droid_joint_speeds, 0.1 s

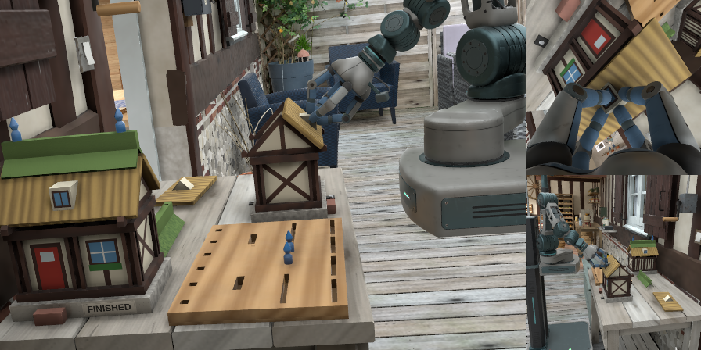R joints 125 -67 3 145 -41 1 -46, 323 -296 222, 77 1 -64, 64 0 77, 12, tips 0 -18 155, 24 0 158, 0 14 153, -25 0 158. Torso joints 585. Base. Camera 315 1115 460, 10 -96 -25, -99 -8 -10

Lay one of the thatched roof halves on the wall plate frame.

[0.00, 0.00, 0.00, 0.00, 0.00, 0.00, 0.00, 1.00, 0.000, 0.000, 0.000, 0.000, 0.000, 0.000, 0.000, 0.000, 0.000, 0.000, 0.000, 0.000, 0.000, 0.000, 0.000, 0.00]
